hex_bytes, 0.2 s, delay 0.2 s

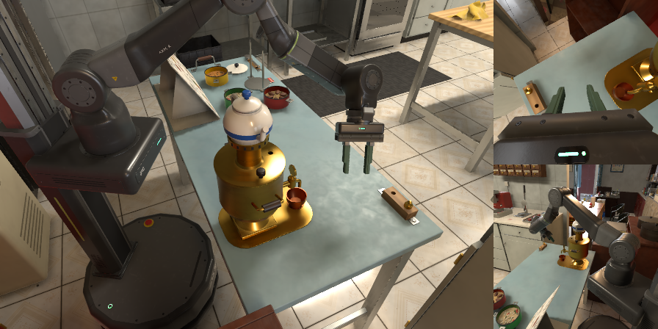R 265 574 594, -4 84 -54, -100 -1 6, 42. Camera 722, -3 68 74, 100 4 0

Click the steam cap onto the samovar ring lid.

80363E8D69AC84558E9EA
